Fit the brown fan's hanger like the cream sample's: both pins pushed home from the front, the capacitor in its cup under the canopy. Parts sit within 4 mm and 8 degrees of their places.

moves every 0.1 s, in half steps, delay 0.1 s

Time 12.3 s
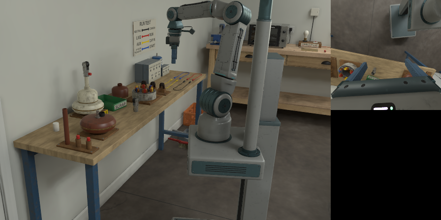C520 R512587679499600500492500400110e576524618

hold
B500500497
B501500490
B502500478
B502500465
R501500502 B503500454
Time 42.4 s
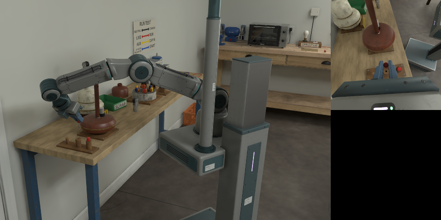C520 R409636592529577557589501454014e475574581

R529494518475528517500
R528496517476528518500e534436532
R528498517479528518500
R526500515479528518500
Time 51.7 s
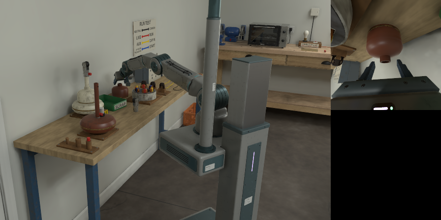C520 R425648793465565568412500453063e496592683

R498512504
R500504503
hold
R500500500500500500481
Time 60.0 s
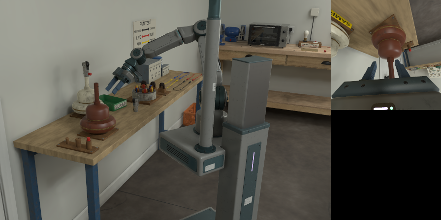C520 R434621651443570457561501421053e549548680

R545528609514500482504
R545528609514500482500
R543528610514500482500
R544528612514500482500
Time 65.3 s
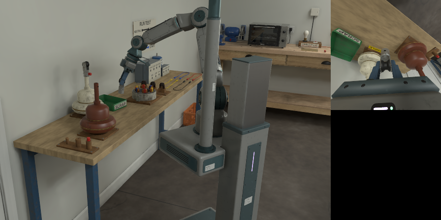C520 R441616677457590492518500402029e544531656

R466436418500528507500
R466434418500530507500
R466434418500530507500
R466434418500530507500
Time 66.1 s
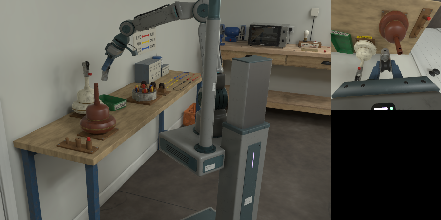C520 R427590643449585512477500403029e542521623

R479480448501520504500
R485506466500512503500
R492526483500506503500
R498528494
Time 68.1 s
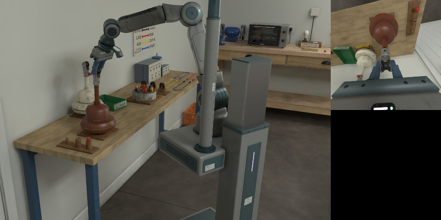C520 R419594633463591518453498412029e528525631

R491510502498486494500e485510526
R484504505497474490500
R482504509495470486500
R485504506496474488500
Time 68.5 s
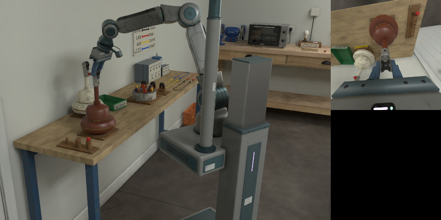C520 R418596633465593514461499408029e525527635

R489504506498494491500
R491502504499516496500
R496502501500518500500
R502506499
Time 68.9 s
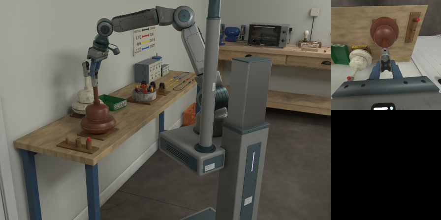C520 R416597634471595510466499406029e519531639

R506510498501502504500
R510512497502502506500
R512514496
R510516497501500504500
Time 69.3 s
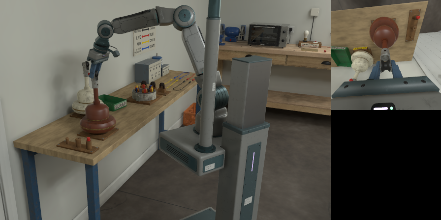C520 R417599634470595511462499407029e521530638

R506512498
hold
hold
hold
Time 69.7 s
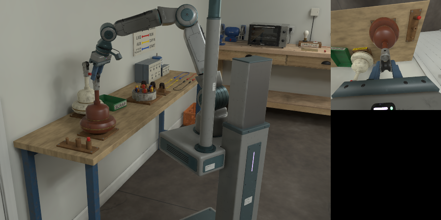C520 R418601633468594512462499407029e523528637

R500502500500500500521
hold
hold
R500500500
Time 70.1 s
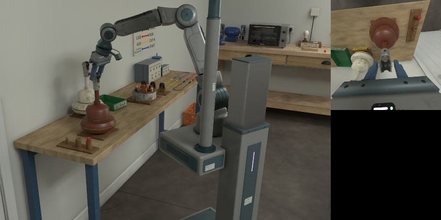C520 R418601633468594512462499407050e523529637

R502492499
R505480496
R514462495
R521442492
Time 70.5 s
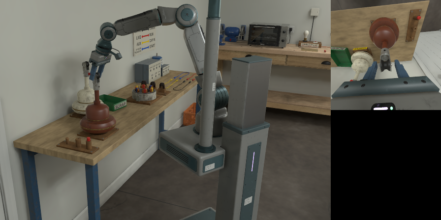C520 R418599633468594512462499407050e523528636

R524436485499500496500
R518448474498498494500
R510480460495494486497
R502518446493490480500
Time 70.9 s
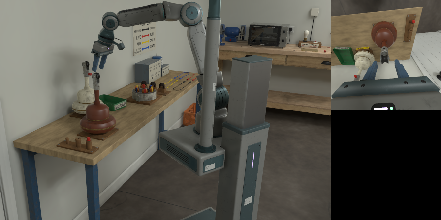C520 R422588630470595511463499407050e527526633

R495548434489488473500
R492568426490488467500e414546525
R490574424490486467497e406554521
R492578426490486467500
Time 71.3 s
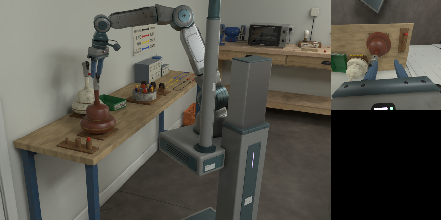C520 R422595617486599504470499405047e516531636

R494578429492486466500
R495580434493486465500
R495584436493486465497
R495586441493486465500
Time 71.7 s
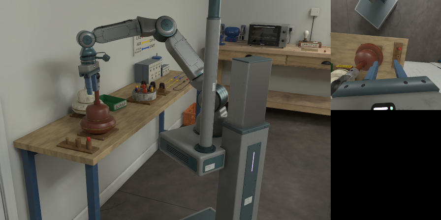C520 R421611603510599498480500402044e496544636

R497586442495486466500
R498586444495486466500
R499586448496488468500
R499584458498490471500e438592461
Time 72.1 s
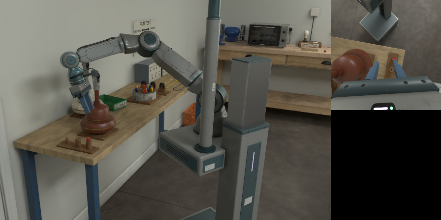C520 R420629591535594496490500401041e479561629

R497580470500492480497e453580471
R498574481499494488500
R500564490499496496500
R500550497
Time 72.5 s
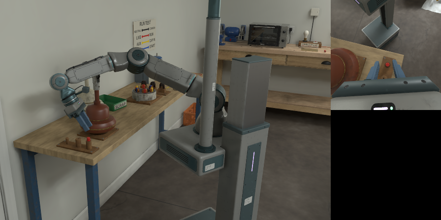C520 R419645584549587498496500400038e468577623

R500532500500500500500
hold
R500502500
hold
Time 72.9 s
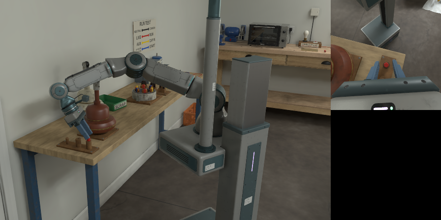C520 R419653583550587498496500400038e467581622

hold
R502506499
R502514499
R502518499
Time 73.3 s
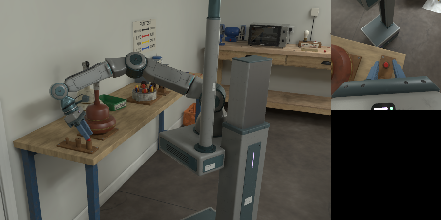C520 R419654583550587498496500400038e467581623

R500514500
R501508502
hold
hold
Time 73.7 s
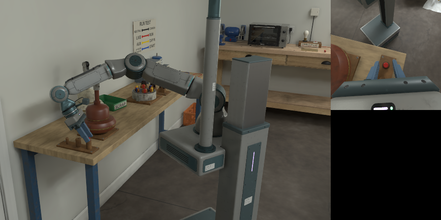C520 R420656583550587498496500400038e466582623

R500498500500500500489
hold
hold
hold
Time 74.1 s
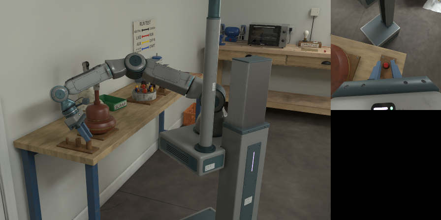C520 R419656583550587498496500400027e466582623

R500500500500500500473
hold
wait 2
R500498500
R500486500
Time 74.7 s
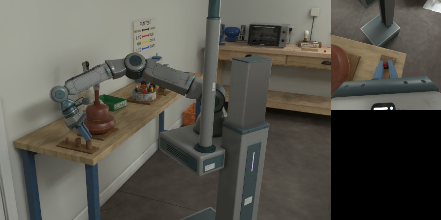C520 R419656583550587498496500400013e466582623

R500470500
R502452499
R503442500
R501436502500500503500
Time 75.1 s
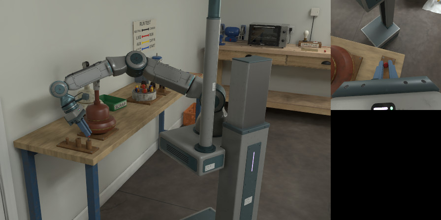C520 R420649583550587498496500400013e467580622

R503434508500502507500
R509438516502504519500e538436534
R517448525502506529500e556416551
R521462534502508536500
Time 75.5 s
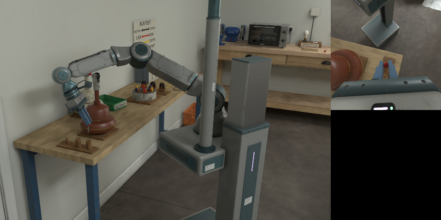C520 R421637585542591498495501400013e472570625

R519472536502510539500
R518480534503510538500
R519482531505508539500
R519482531505508539500
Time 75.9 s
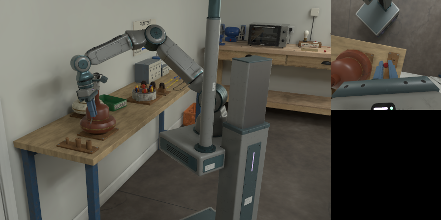C520 R425631592516599498488500401013e487552634

R520480533505508539500
R519478536506508538500
R519478536508508537500
R520478533508508537500
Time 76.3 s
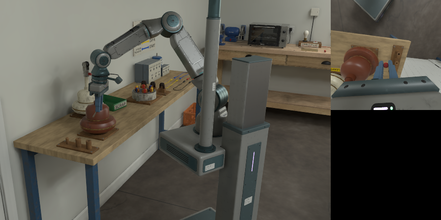C520 R428628599489599502482500402013e505537635

R519478536509508538500
R519478536509510538500
R519476536509510538500
R519476536509508538500
